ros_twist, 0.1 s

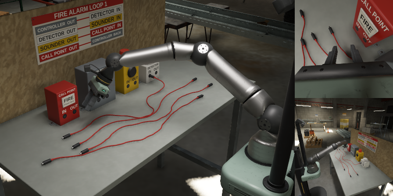R 699 362 102, 26 53 -80, 90 -44 0, 36. Camera -378 1215 857, 58 -67 -47, -76 -66 0

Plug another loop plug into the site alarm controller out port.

twist: {linear: {x: -0.016, y: 0.222, z: -0.062}, angular: {x: 0.01, y: -0.02, z: 0.47}}
gripper: {position: 0.036}
